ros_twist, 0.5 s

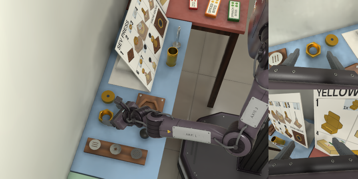R 462 -483 207, 54 54 -65, 52 -82 -25, 110. L 574 228 78, 65 -28 -71, -41 -91 0, 80. Camera 329 955 1500, 11 -52 -85, -97 -22 1

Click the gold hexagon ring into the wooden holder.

right_twist: {linear: {x: -0.001, y: 0.000, z: 0.000}, angular: {x: 0.00, y: 0.00, z: 0.00}}
right_gripper: {position: 0.110}
left_twist: {linear: {x: 0.004, y: -0.003, z: -0.003}, angular: {x: 0.00, y: 0.00, z: 0.00}}
left_gripper: {position: 0.080}
